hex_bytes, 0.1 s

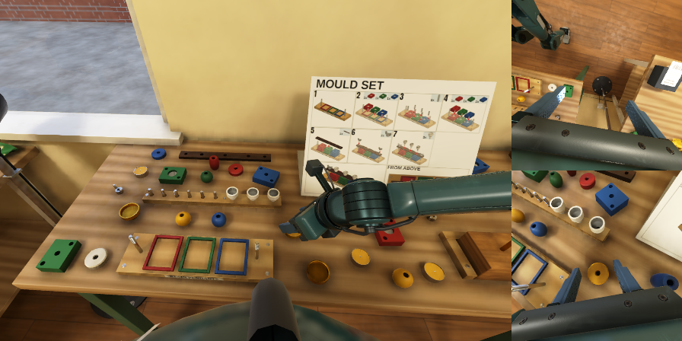R 89 457 309, -36 83 43, 76 -1 65, 59. L -556 193 99, 0 100 0, -100 0 5, 110. Base. Camera 502, 0 70 72, 100 0 0

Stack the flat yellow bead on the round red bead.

7F57FB80A80080080077B800800800800800800000800800800
